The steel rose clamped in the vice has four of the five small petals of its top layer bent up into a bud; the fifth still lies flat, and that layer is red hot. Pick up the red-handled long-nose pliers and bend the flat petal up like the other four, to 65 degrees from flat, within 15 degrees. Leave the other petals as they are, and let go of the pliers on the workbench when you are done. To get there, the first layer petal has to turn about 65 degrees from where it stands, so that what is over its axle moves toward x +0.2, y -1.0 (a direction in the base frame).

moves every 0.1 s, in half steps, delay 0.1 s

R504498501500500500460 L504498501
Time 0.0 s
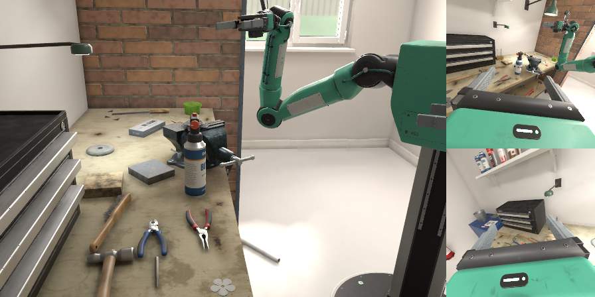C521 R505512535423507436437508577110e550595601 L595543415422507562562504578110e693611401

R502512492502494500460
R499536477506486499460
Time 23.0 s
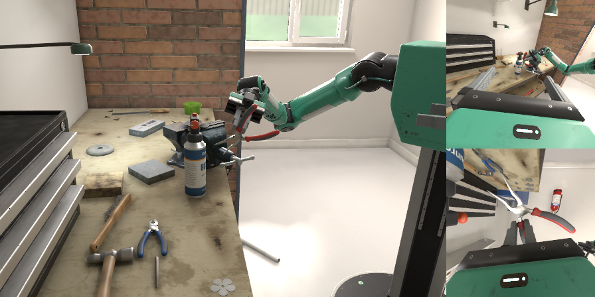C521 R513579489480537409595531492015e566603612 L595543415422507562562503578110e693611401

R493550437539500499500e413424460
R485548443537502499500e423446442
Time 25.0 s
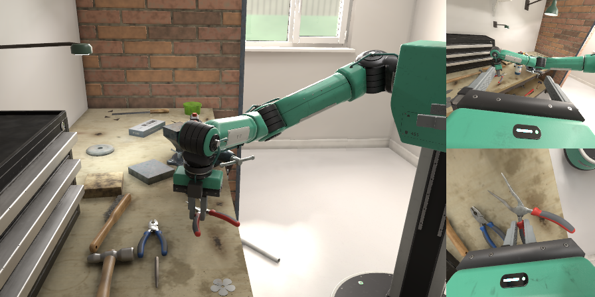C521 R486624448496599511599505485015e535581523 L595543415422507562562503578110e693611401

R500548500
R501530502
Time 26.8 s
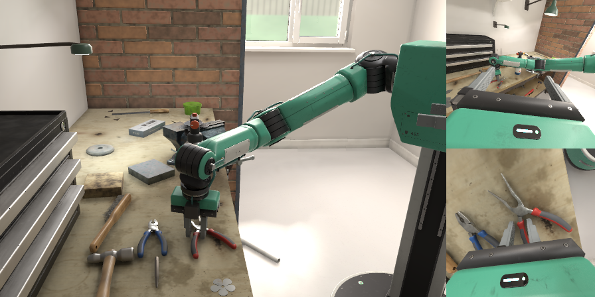C521 R485634448497599512599505484026e538584519 L595543415422507562562504578110e693611401

R502498500
R502496500
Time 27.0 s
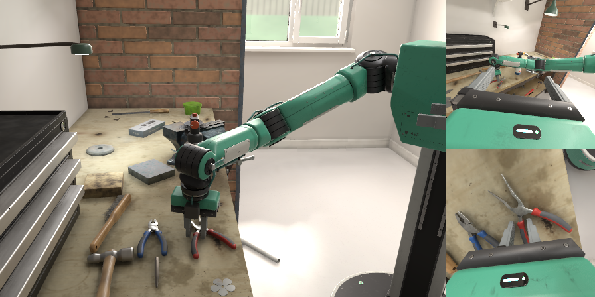C521 R485635448498599512599504484026e538584519 L595543415422507562562504578110e693611401

R502486500
R504474501
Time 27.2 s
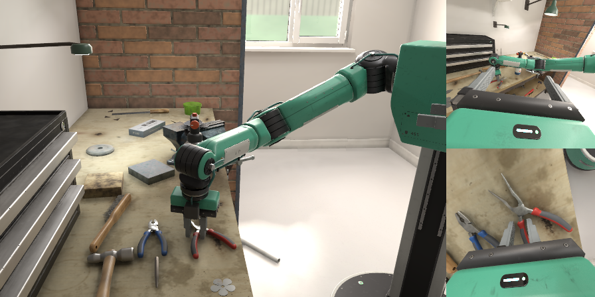C521 R485634448498599512599504484026e538583519 L595543415422507562562503578110e693611401

R505454503500500502500
R507434504499500504500
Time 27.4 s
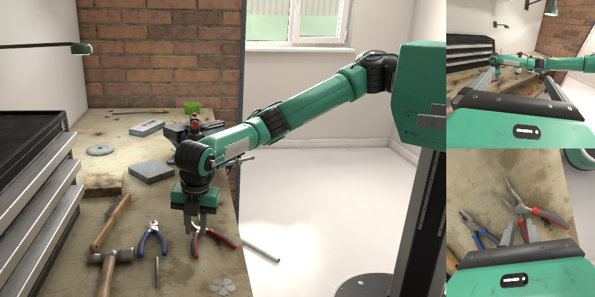C521 R485631448498599513599505484026e537583519 L595543415422507562562503578110e693611401

R515418508496500507500
R528414513495500513500
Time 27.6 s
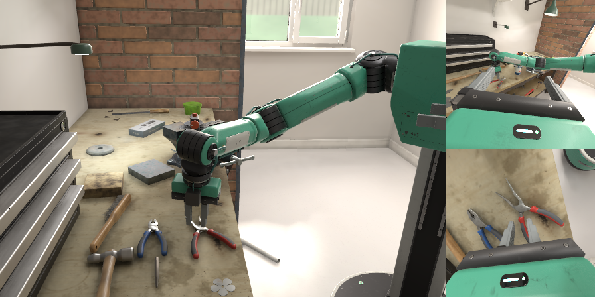C521 R485624448496599512598506484026e536581521 L595543415422507562562503578110e693611401

R535416519493500519500
R535422517491500518500
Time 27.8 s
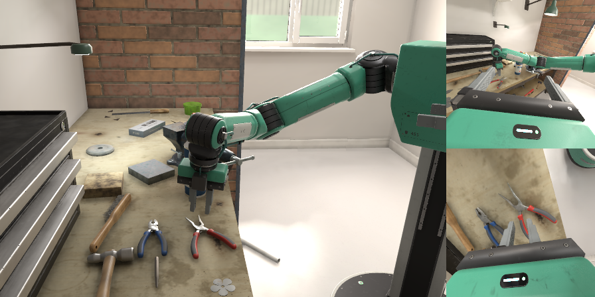C521 R489615450490599509598512483026e534580526 L595543415422507562562504578110e693611401

R532434514492500515500e495504528
R524450510495500511500
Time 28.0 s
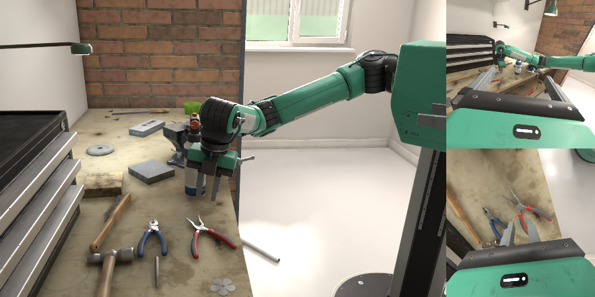C521 R492607451483598506597518483026e533580531 L595543415422507562562504578110e693611401

R517470506496500507500
R507484504
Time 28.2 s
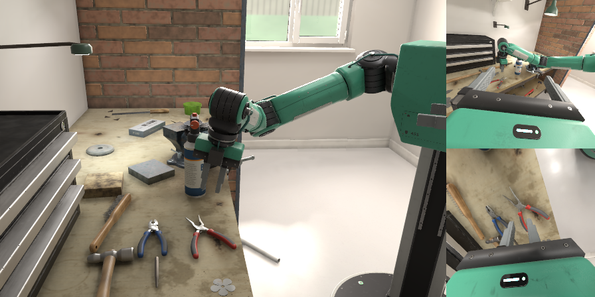C521 R494603452479598504596521483026e532581533 L595543415422507562562504578110e693611401

hold
hold
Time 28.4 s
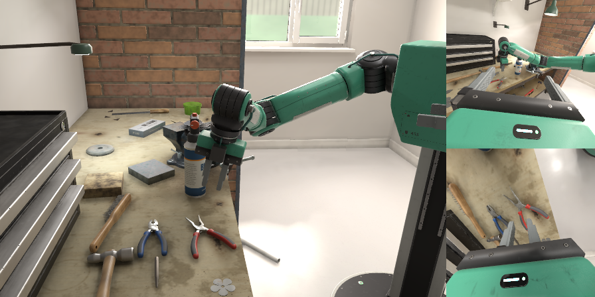C521 R495602453479598503596522482026e532581534 L595543415422507562562504578110e693611401

hold
hold
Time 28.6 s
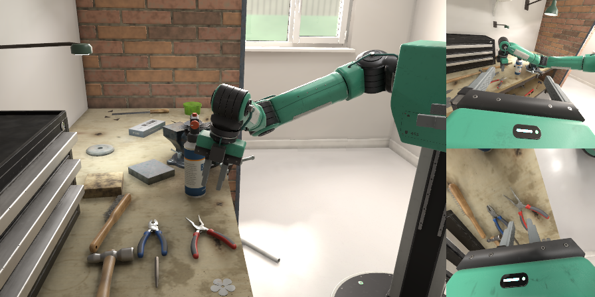C521 R495602453479598503596521482026e532581534 L595543415422507562562503578110e693611401

hold
hold
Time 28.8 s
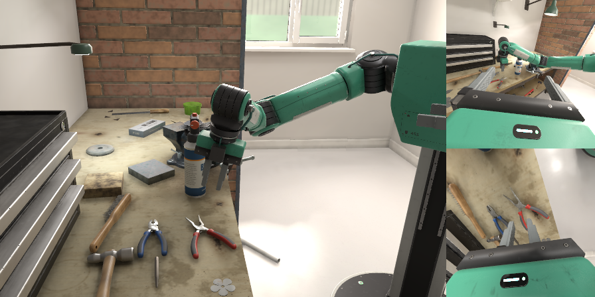C521 R495602453479598504596521482026e532581534 L595543415422507562562504578110e693611401

hold
hold
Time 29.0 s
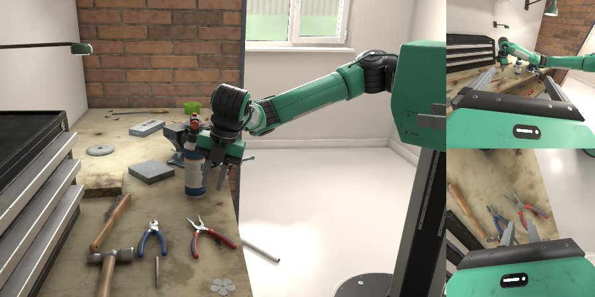C521 R495602453479598504596521482026e532581534 L595543415422507562562504578110e693611401

hold
hold
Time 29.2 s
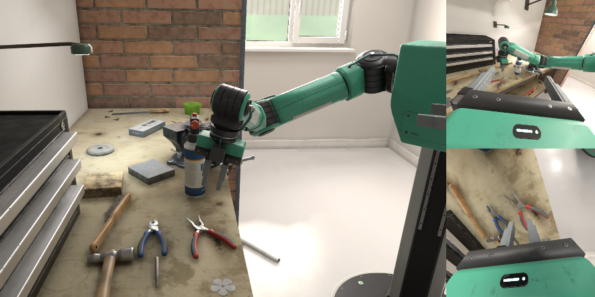C521 R495602453479598504596521482026e532581534 L595543415422507562562504578110e693611401

hold
hold
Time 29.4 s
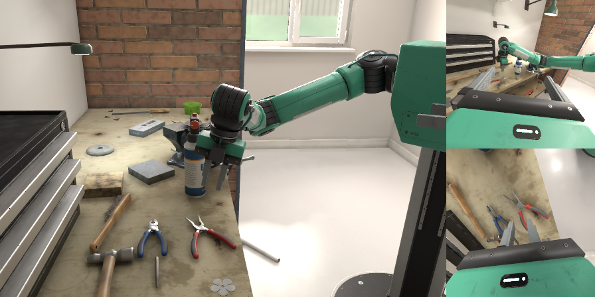C521 R495602453479598504596521482026e532581534 L595543415422507562562504578110e693611401

hold
hold
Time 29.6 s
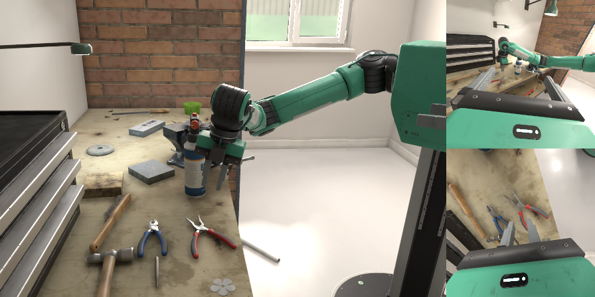C521 R495602453479598504596521482026e532581534 L595543415422507562562504578110e693611401

hold
hold
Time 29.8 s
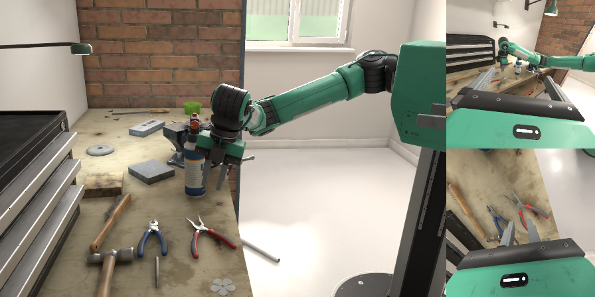C521 R495602453479598504596521482026e532581534 L595543415422507562562504578110e693611401

done
